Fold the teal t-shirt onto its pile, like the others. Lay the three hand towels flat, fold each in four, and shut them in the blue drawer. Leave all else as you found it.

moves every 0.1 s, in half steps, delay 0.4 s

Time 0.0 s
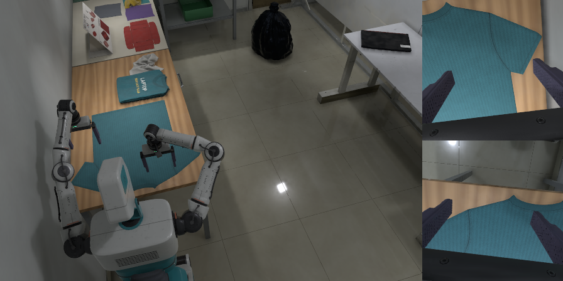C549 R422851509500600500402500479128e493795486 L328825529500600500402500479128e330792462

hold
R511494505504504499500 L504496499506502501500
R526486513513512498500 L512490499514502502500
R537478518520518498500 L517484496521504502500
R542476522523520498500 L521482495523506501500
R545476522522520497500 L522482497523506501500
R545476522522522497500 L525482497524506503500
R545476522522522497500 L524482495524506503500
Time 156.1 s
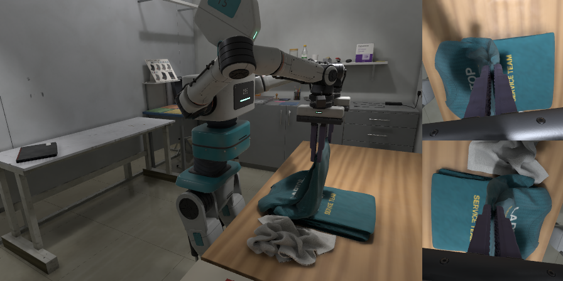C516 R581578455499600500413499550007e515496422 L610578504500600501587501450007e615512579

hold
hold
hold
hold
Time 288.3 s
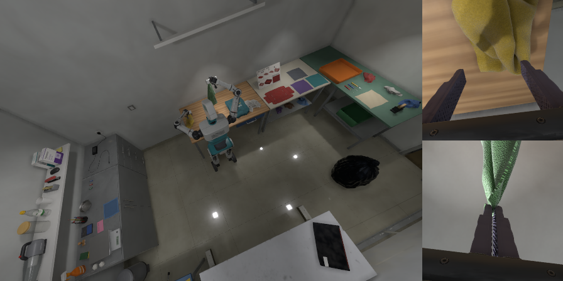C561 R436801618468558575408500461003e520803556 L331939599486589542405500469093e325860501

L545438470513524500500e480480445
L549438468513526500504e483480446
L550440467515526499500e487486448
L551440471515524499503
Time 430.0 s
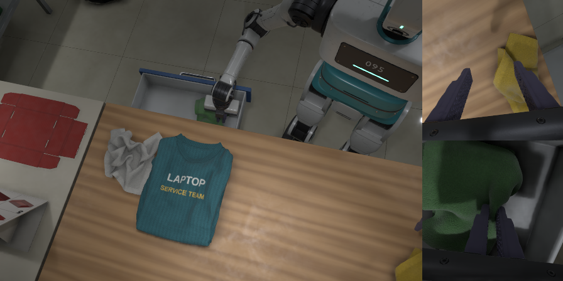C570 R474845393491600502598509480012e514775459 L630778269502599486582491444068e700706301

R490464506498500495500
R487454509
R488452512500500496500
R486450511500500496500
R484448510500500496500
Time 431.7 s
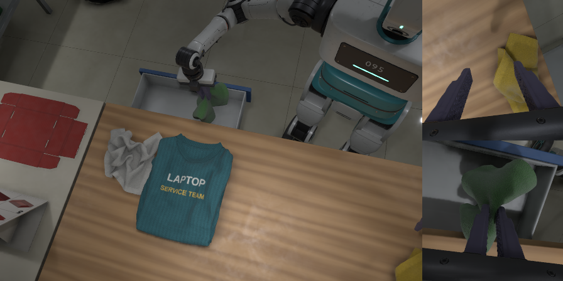C570 R463806402513599497597487480012e497759463 L630778269502599486582491444068e700706301

R499462502496500480500e475448501 Le502508501
R500468500497500479500e478450501
R503472499497500479500e479450497
R505476498495500478500e483448499
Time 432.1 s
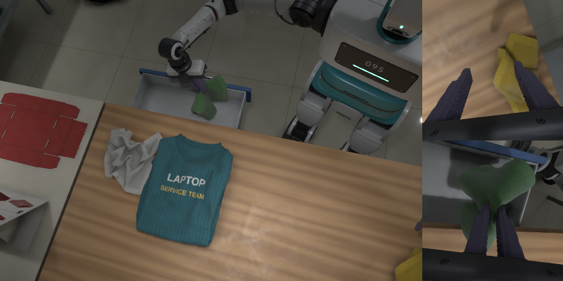C570 R461795403527596494594472481012e489747464 L630778269502599486582491444068e700706301

R507480499495500478500e481448493
R505480498495502478500e483454490
R505480498495502478500e485476484
R504484500496500476500e489506477
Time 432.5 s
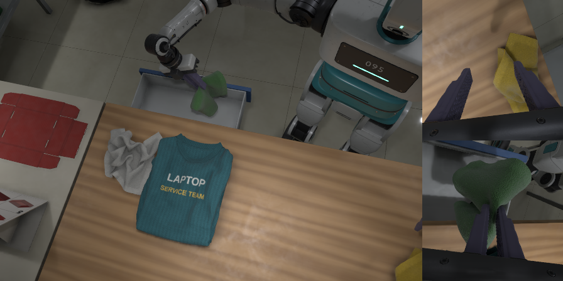C570 R461788403542590492589457482012e484736464 L630778269502599486582491444068e700707301

R507486499496500476500e490524473
R507490499495500478500e493522477
R504496500
R503498499500500496500
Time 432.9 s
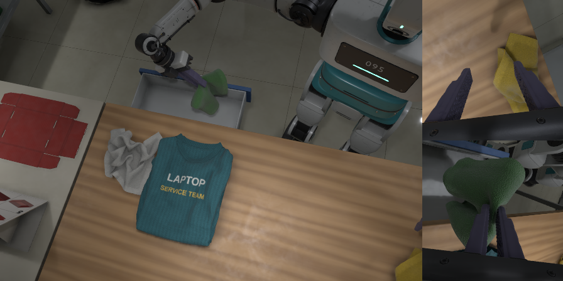C570 R462784403557582488580442483012e480727461 L630778269502599486582491444068e700706301

hold
R500500500
hold
hold
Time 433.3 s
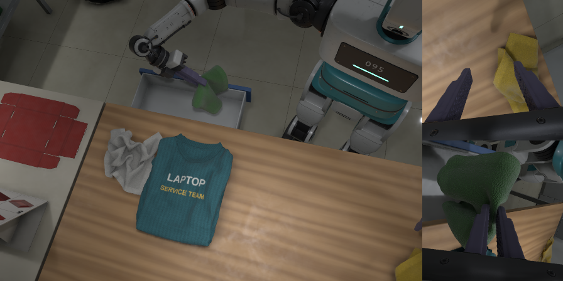C570 R463782402566574486572433485012e479730457 L630778269502599486582491444068e700707301

hold
hold
hold
hold
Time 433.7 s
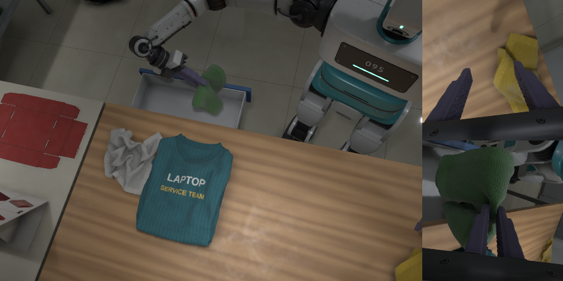C570 R463782402566574486572432485012e479731457 L630778269502599486582491444068e700707301

hold
hold
hold
hold
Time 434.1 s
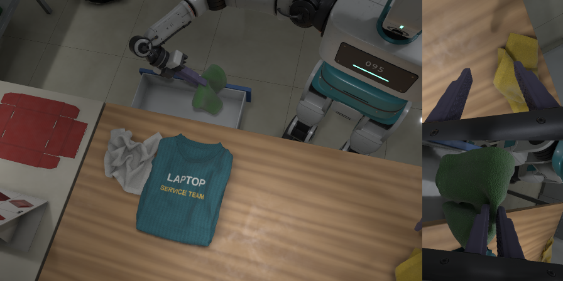C570 R463782402566574486572432485012e479731457 L630778269502599486582491444068e700707301

hold
hold
hold
hold
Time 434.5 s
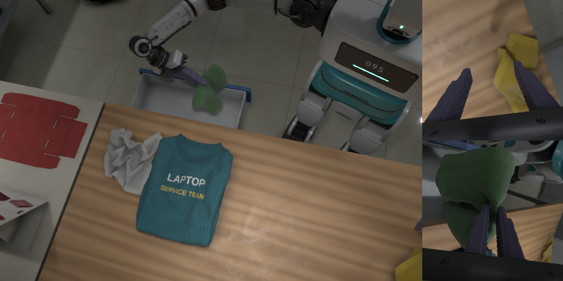C570 R463782402566574486572432485012e479731457 L630778269502599486582491444068e700707301

hold
hold
hold
hold
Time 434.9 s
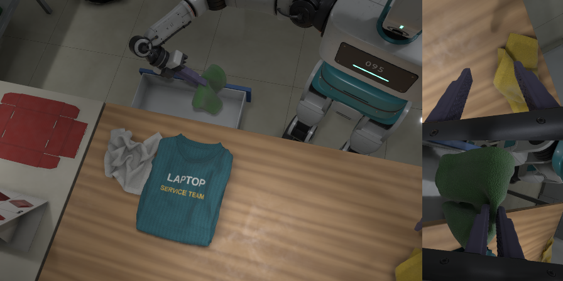C570 R463782402566574486572432485012e479731457 L630778269502599486582491444068e700707301

hold
hold
hold
hold
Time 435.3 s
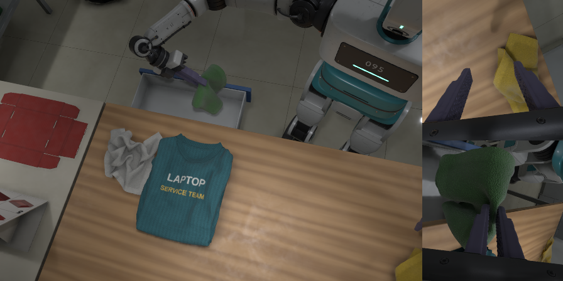C570 R463782402566574486572432485012e479731457 L630778269502599486582491444068e700707301

hold
hold
hold
R503474495500490504500e498486499
R503448488499482511500e493468497
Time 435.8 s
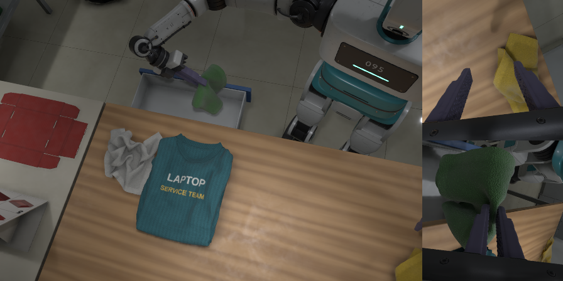C570 R463782402566574486572432485012e479731457 L630778269502599486582491444068e700707301

R504444486499482513500e491462496
R504454486498484508500e492464494
R504460486498486508500e492466494
R504464486498488508500e494472495
R504468486498488508500e494474493
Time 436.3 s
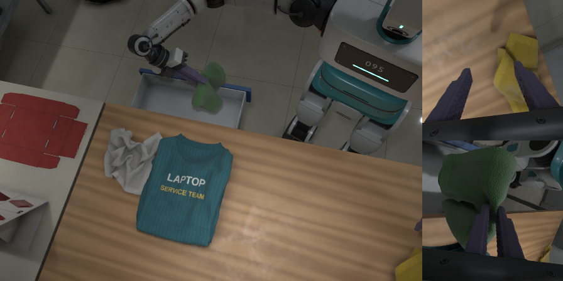C570 R464774400562578492578438492012e477725456 L630778269502599486582491444068e700706301

R504470486498488508500e495474491 Le499494502
R506470483500486509500e494474489 Le499498502
R507468481499486511500e493474486 Le499502502
R508466479499484511500e493472486 Le499500502
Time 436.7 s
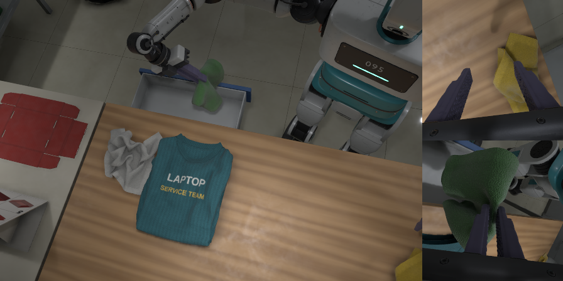C570 R465767398558581497581442499012e476720455 L630778269502599486582491444068e700707301

R507466475499484511500e496472480
R509466471499480513500e494468475
R511470468498478514500e494468475
R513474464499480515500
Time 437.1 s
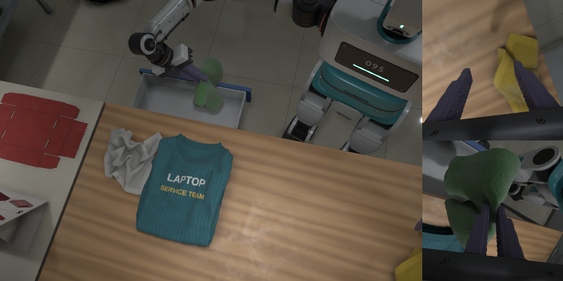C570 R466760394552585503585448508012e475714453 L630778269502599486582491444068e700706301

R513480462499478513500
R515486458496476509500
R517488455493474506500
R521490450493474506500
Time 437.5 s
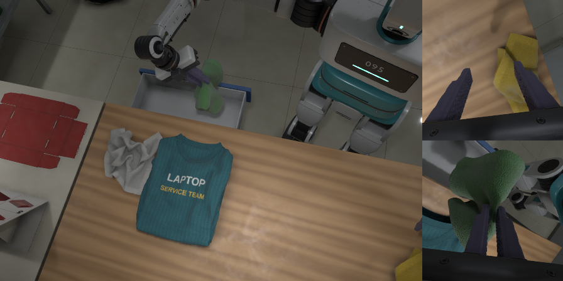C570 R468753388542590509588457521012e474708448 L630778269502599486582491444068e700706301

R524490445495474506500
R525490441495474506500
R526490439493474506500e500470449
R528492436493474506500e503466446
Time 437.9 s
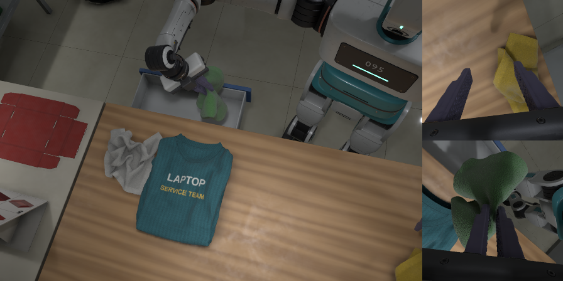C570 R473750377534593514584464540012e472703438 L630778269502599486582491444068e700706301

R529492434494476508500
R532494431494476508500
R533494429493474506500
R531494429493474506500
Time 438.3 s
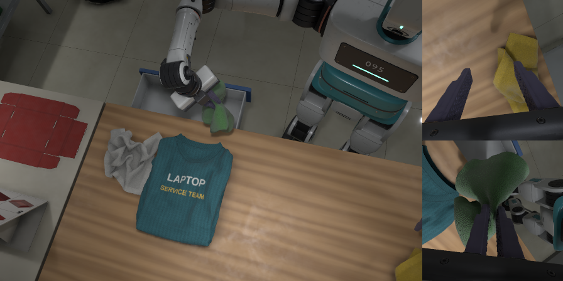C570 R478748365527595516577469555012e471699429 L630778269502599486582491444068e700706301

R530496428493474506500
R531496429495474506500
R531498429495474506500
R529498430492474507500
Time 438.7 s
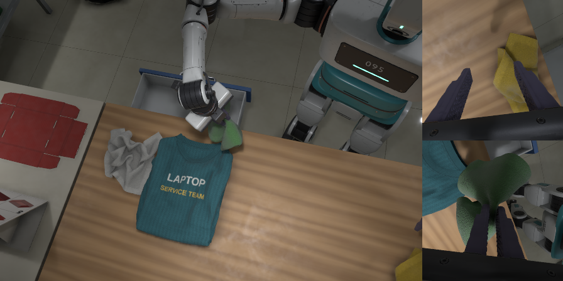C570 R485747350519597517567475570012e473695415 L630778269502599486582491444068e700706301

R529502430493476506500
R531506430494478504500
R531516429494478504500
R531524429493478501500
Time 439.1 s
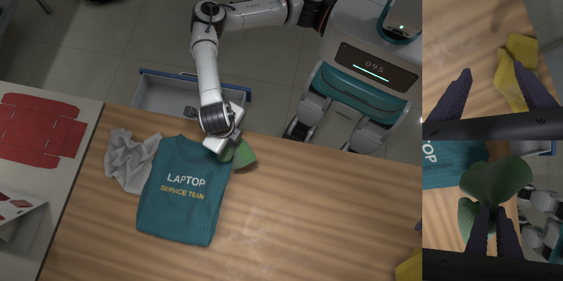C570 R492746332510598516551481584012e478691396 L630778269502599486582491444068e700706301

R531532429493478501500
R530538426493478501500
R531542424492478503500
R534546423492478503500
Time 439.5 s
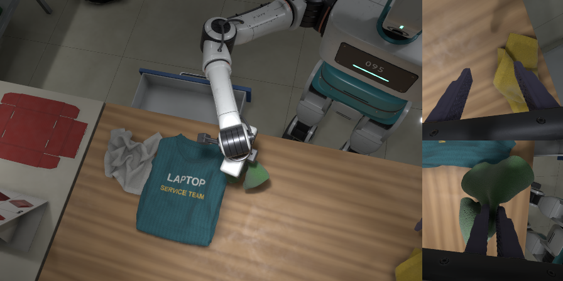C570 R499749319506599514538485591012e484692385 L630778269502599486582491444068e700706301

R533550425494478504500
R531552424495480502500
R521536446495486502500
R508514477
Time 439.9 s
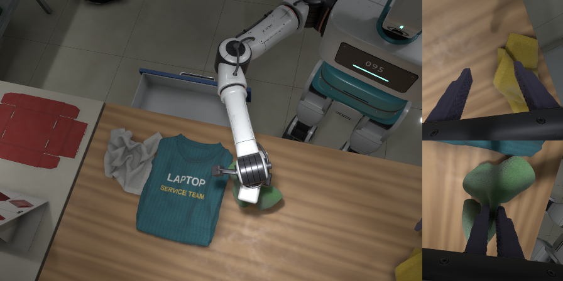C570 R506757302503599510523490597012e493696372 L630778269502599486582491444068e700706301

hold
hold
hold
R502498501500498500500
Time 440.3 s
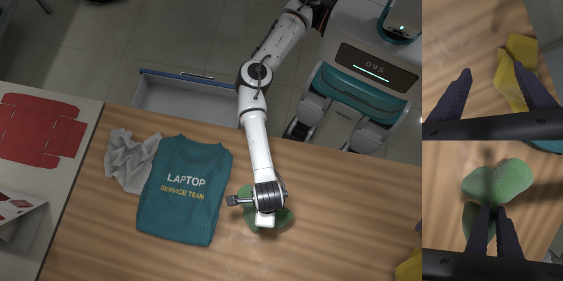C570 R511766289501600508511492599012e505702359 L630779269502599486582491444068e700706301

hold
R500500500
hold
hold
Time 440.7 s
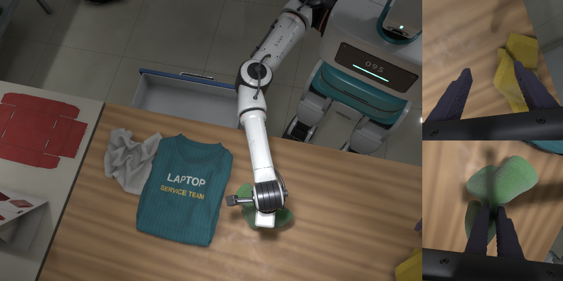C570 R511766289501600507511493599012e505702359 L630778269502599486582491444068e700706301

hold
hold
hold
hold
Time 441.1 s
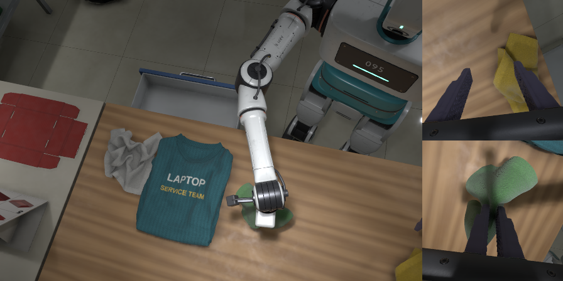C570 R511766289500600507511493599012e505702359 L630778269502599486582491444068e700706301

hold
hold
hold
hold
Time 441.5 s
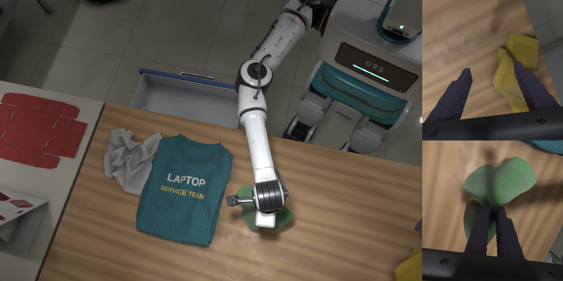C570 R511766289500600507511493599012e505702359 L630778269502599486582491444068e700706301

hold
hold
hold
hold
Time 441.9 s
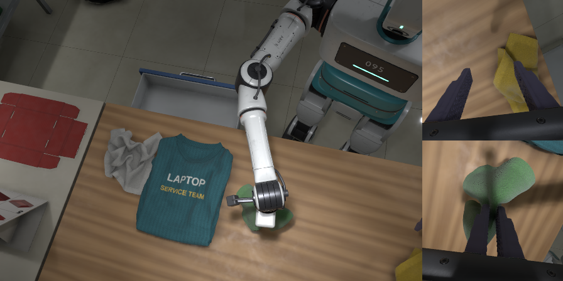C570 R511766289500600507511493599012e505702359 L630778269502599486582491444068e700706301

hold
hold
hold
hold
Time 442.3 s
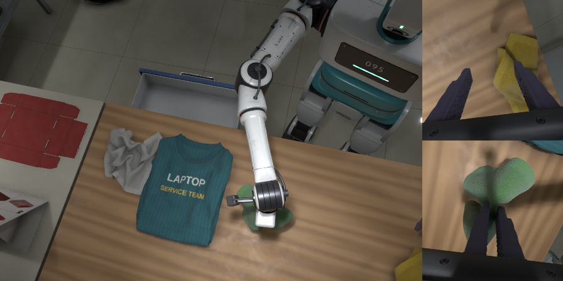C570 R511766289500600507511493599012e505702359 L630778269502599486582491444068e700706301

hold
hold
hold
hold
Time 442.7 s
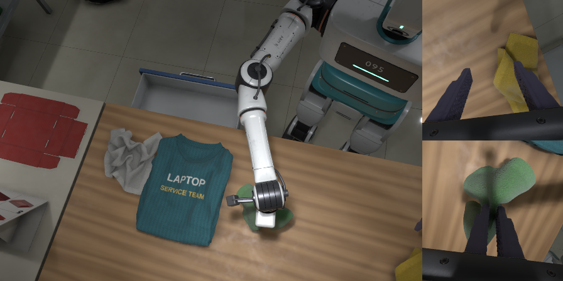C570 R511766289500600507511493599012e505702359 L630778269502599486582491444068e700706301

hold
hold
hold
hold
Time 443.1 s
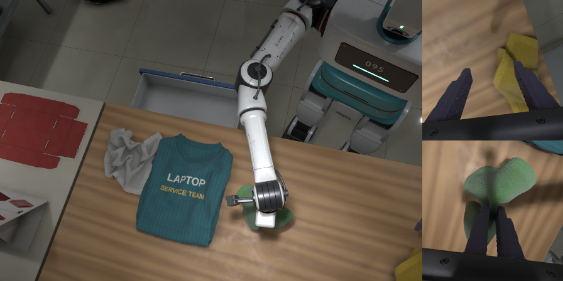C570 R511766289500600507511493599012e505702359 L630778269502599486582491444068e700706301

hold
hold
R503522499496498500500
R507544499491498500500
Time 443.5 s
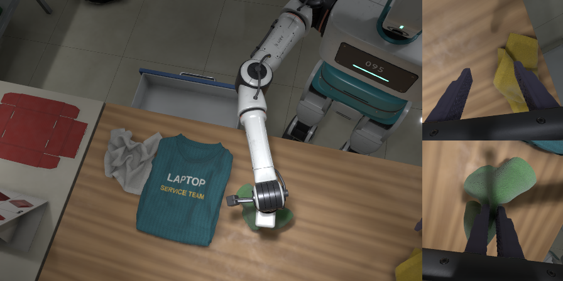C570 R511766289500600507511493599012e505702359 L630778269502599486582491444068e700706301

R512548503491498500500
R517540506491496500500
R522532510491498500500
R525528516489498499500
R529522523489498499500e469494528
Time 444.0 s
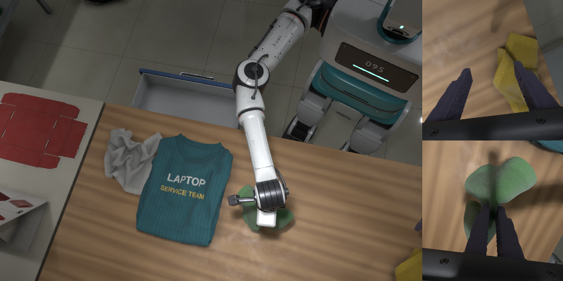C570 R512771289500600504510496599012e503704361 L630778269502599486582491444068e700706301

R536518528491500500500
R539518529491500500500
R537520529491500500500
R536522528491500500500
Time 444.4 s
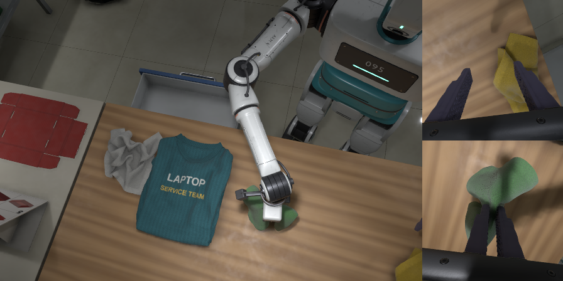C570 R517779291500600497509503600011e496706366 L630778269502599486582491444068e700706301

R536526528491500500500
R533530529491500500500
R534530527491500500500
R535530525491500500500
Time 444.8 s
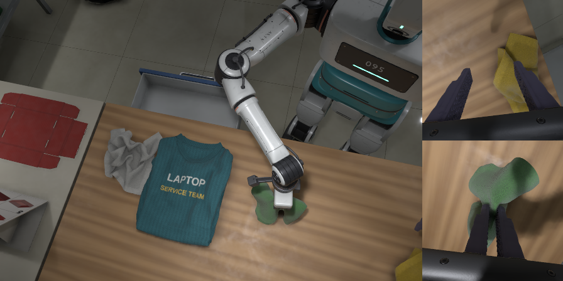C570 R525783298499599490509510599011e491705371 L630778269502599486582491444068e700706301

R535532525491500500500
R535532523491500500500
R536530521491500500500
R537530520491500500500
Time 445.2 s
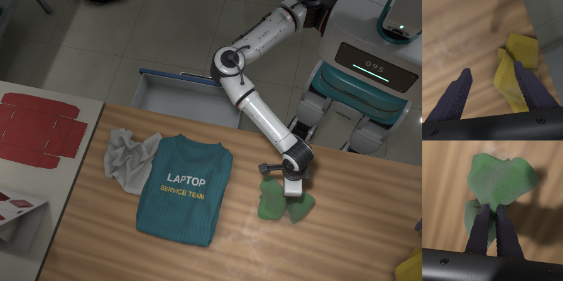C570 R533790305498598482509518598011e488707374 L630778269502599486582491444068e700706301

R535530519493500501500
R536530517493498501500
R538530513491498500500
R540528510e518516480
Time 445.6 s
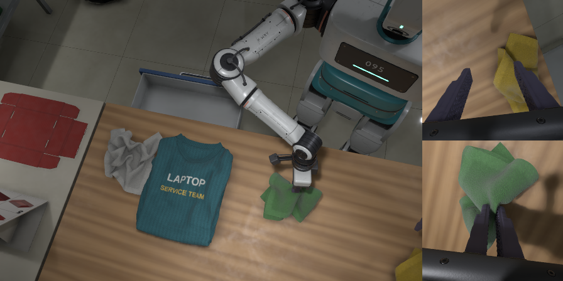C570 R540796309498597477509523597011e488709374 L630778269502599486582491444068e700706301

R540528510496500500500
R541526506494500499500e522538482
R542526504494500499500e520550485
R546526502495500502500e526556483
